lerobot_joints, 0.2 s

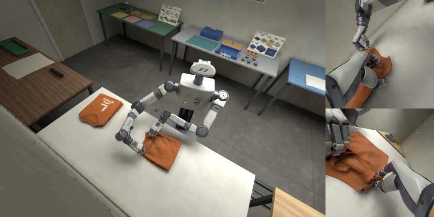R joints 45 46 -27 67 104 -88 -75, 581 -325 40, 4 27 -96, 17 95 27, 4, tips 17 35 125, 22 55 127, 9 55 127, -12 46 122, -28 49 110. L joints 59 -15 -91 93 11 -85 75, 395 -284 22, 22 -13 -97, -84 49 -25, 41, tips 15 -19 124, 21 -75 125, 4 -75 125, -12 -75 121, -27 -77 109. Torso joints 611. Base. Camera 1034 -132 1183, -63 -9 -77, -22 97 7
{"right_j1.pos": 45.0, "right_j2.pos": 46.5, "right_j3.pos": -26.9, "right_j4.pos": 67.2, "right_j5.pos": 103.9, "right_j6.pos": -88.2, "right_j7.pos": -75.3, "right_grip.pos": 5, "right_thumb_x.pos": 17.2, "right_thumb_y.pos": 35.5, "right_thumb_z.pos": 124.9, "right_index_x.pos": 22.1, "right_index_y.pos": 55.2, "right_index_z.pos": 126.7, "right_middle_x.pos": 9.3, "right_middle_y.pos": 54.7, "right_middle_z.pos": 127.5, "right_ring_x.pos": -12.5, "right_ring_y.pos": 46.5, "right_ring_z.pos": 121.7, "right_little_x.pos": -27.5, "right_little_y.pos": 48.7, "right_little_z.pos": 109.5, "left_j1.pos": 59.4, "left_j2.pos": -15.5, "left_j3.pos": -91.1, "left_j4.pos": 93.0, "left_j5.pos": 10.8, "left_j6.pos": -84.5, "left_j7.pos": 75.1, "left_grip.pos": 43, "left_thumb_x.pos": 14.8, "left_thumb_y.pos": -18.7, "left_thumb_z.pos": 124.0, "left_index_x.pos": 20.7, "left_index_y.pos": -74.6, "left_index_z.pos": 125.2, "left_middle_x.pos": 4.1, "left_middle_y.pos": -75.2, "left_middle_z.pos": 125.4, "left_ring_x.pos": -12.3, "left_ring_y.pos": -75.2, "left_ring_z.pos": 121.4, "left_little_x.pos": -27.3, "left_little_y.pos": -77.5, "left_little_z.pos": 109.2, "t1.pos": 611.1, "forward.pos": 0.0, "left.pos": 0.0, "turn_left.pos": 0.0}

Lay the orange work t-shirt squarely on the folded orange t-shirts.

{"right_j1.pos": 45.2, "right_j2.pos": 46.3, "right_j3.pos": -27.0, "right_j4.pos": 66.8, "right_j5.pos": 103.9, "right_j6.pos": -88.3, "right_j7.pos": -75.5, "right_grip.pos": 0, "right_thumb_x.pos": 20.8, "right_thumb_y.pos": 75.8, "right_thumb_z.pos": 103.3, "right_index_x.pos": 18.8, "right_index_y.pos": 29.9, "right_index_z.pos": 114.7, "right_middle_x.pos": 5.4, "right_middle_y.pos": 38.8, "right_middle_z.pos": 119.4, "right_ring_x.pos": -12.5, "right_ring_y.pos": 46.6, "right_ring_z.pos": 121.7, "right_little_x.pos": -27.5, "right_little_y.pos": 48.7, "right_little_z.pos": 109.5, "left_j1.pos": 59.0, "left_j2.pos": -15.6, "left_j3.pos": -91.4, "left_j4.pos": 92.3, "left_j5.pos": 10.6, "left_j6.pos": -84.0, "left_j7.pos": 75.2, "left_grip.pos": 44, "left_thumb_x.pos": 15.1, "left_thumb_y.pos": -18.4, "left_thumb_z.pos": 124.1, "left_index_x.pos": 20.7, "left_index_y.pos": -75.4, "left_index_z.pos": 124.5, "left_middle_x.pos": 4.3, "left_middle_y.pos": -75.6, "left_middle_z.pos": 124.8, "left_ring_x.pos": -12.2, "left_ring_y.pos": -75.3, "left_ring_z.pos": 121.4, "left_little_x.pos": -27.4, "left_little_y.pos": -76.9, "left_little_z.pos": 109.2, "t1.pos": 610.9, "forward.pos": 0.1, "left.pos": 0.2, "turn_left.pos": 0.0}
